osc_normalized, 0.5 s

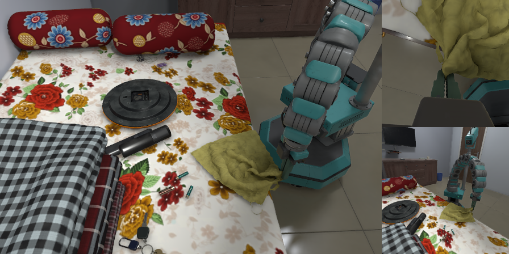R 533 309 41, 0 -1 -100, -24 -97 1, 3. Camera 1035 641 771, -34 -62 -70, -87 49 -1

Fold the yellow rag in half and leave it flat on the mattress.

[0.009, -0.012, 0.045, -0.002, 0.002, -0.057, 0.97]
